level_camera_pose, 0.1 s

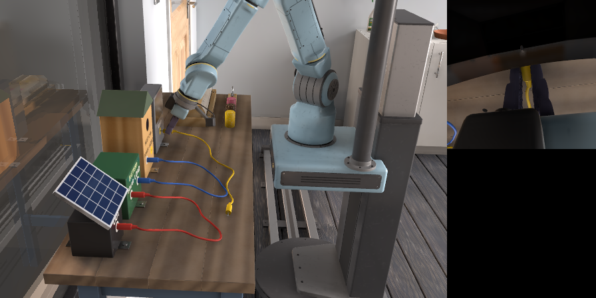R -145 500 1191, -47 88 2, 4 0 100, 11. Base. Camera 553, 1 43 91, 100 -2 0
R464625548453588502504500600011 B500500500

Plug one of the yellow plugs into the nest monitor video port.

R462625548453588502504500600000
